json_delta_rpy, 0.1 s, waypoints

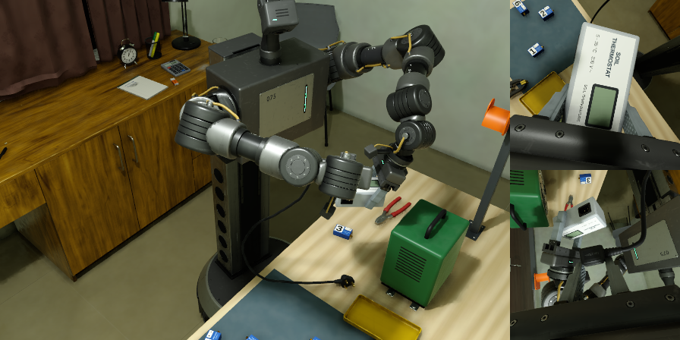R 540 -164 467, -47 67 -57, -82 -57 0, 32. L 522 -49 322, -26 -34 -90, -79 61 0, 70. Base. Camera 1116 -876 1187, -62 47 -63, 61 79 0

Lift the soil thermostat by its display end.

{"right": {"position": {"x": -0.5, "y": -0.5, "z": 0.4}, "rotation": {"roll": -0.2, "pitch": 0.3, "yaw": -0.5}, "grip": 0.00}, "left": {"position": {"x": 13.4, "y": -4.2, "z": 65.7}, "rotation": {"roll": 0.0, "pitch": 0.0, "yaw": -15.4}, "grip": 0.54}, "base": {"forward": -0.2, "left": 0.0, "turn_left": 0.0}}
